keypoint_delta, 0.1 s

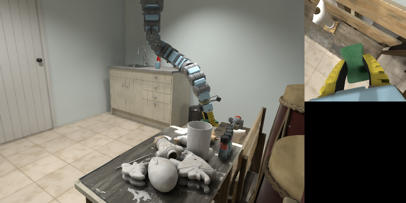R 362 411 1060, 34 94 7, 21 0 -98, 42. Base. Camera 1150, 0 26 97, 100 -2 0

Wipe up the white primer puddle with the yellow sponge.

R470478467506500489491500495 B500500500
